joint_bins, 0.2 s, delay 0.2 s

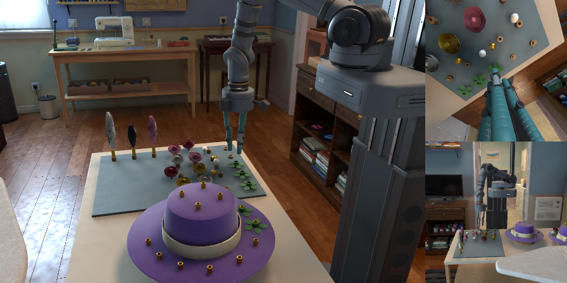R joints -47 107 60 107 -5 15 -69, 343 -188 843, -1 0 -100, 10 -99 0, 29. Torso joints 867. Camera 652 831 1336, -20 -89 -41, -98 22 0

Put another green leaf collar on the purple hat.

128 128 128 128 128 128 128 57 128
